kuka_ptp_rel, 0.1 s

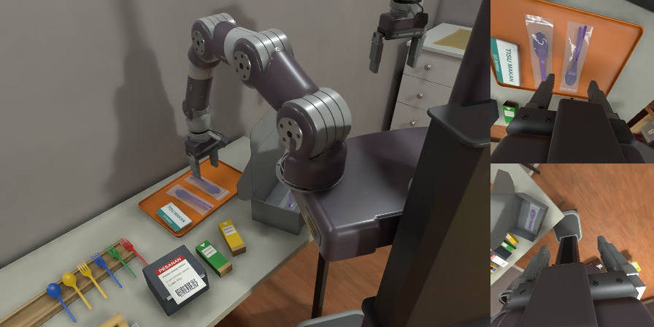R joints -13 -3 5 124 0 54 13, 326 -128 426, 0 0 -100, 0 -100 0, 94. L joints 25 60 17 78 0 25 12, 466 374 89, -1 0 -100, 59 -81 0, 66. Torso joints 821. Base. Camera -445 404 796, 78 -14 -61, -21 -98 -5

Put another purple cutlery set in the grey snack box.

L: PTP_REL {A1 0.06, A2 2.80, A3 -0.25, A4 -2.44, A5 -0.01, A6 -0.11, A7 -0.05}
